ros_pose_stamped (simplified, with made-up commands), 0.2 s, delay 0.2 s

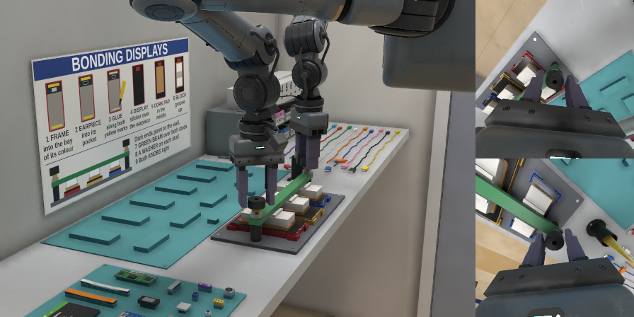R 309 -159 78, 0 1 -100, 73 -69 -1, 41. L 304 156 85, 0 0 -100, 78 62 0, 44. Base. Camera -133 1186 476, 40 -87 -27, -91 -42 0
right_pose: {position: {x: 0.3089, y: -0.1592, z: 0.0781}, orientation: {x: -0.919, y: -0.395, z: 0.000, w: 0.003}}
right_gripper: {position: 0.0406}
left_pose: {position: {x: 0.3039, y: 0.1564, z: 0.0853}, orientation: {x: -0.436, y: -0.900, z: 0.002, w: 0.001}}
left_gripper: {position: 0.0436}
base: {forward: 0.0000, left: 0.0000, turn_left: 0.000}

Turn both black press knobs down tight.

right_pose: {position: {x: 0.3080, y: -0.1592, z: 0.0782}, orientation: {x: -0.710, y: -0.705, z: -0.003, w: 0.002}}
left_pose: {position: {x: 0.3042, y: 0.1568, z: 0.0795}, orientation: {x: -0.434, y: -0.901, z: 0.000, w: -0.001}}
base: {forward: 0.0001, left: -0.0002, turn_left: 0.001}
